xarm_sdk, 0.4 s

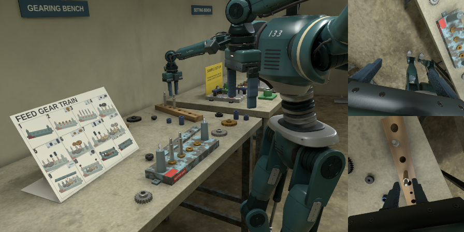R 336 -644 124, -1 0 -100, -90 -44 0, 30. L 324 261 307, 0 0 -100, 0 -100 0, 110. Base. Camera 618 923 492, -17 -94 -30, -98 19 -6
right.set_servo_cartesian([335.6, -644.2, 124.3, 179.8, 0.2, -63.7])
right.set_gripper_position(228)
left.set_servo_cartesian([324.4, 261.2, 307.1, 180.0, 0.0, 0.0])
left.set_gripper_position(850)
base.move(0.0, 0.0, 0.0)

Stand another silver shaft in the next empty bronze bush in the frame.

right.set_servo_cartesian([335.8, -644.1, 88.2, 179.8, 0.2, -64.2])
left.set_servo_cartesian([324.3, 261.2, 307.1, 180.0, 0.0, 0.0])
base.move(-0.1, 0.0, 0.0)
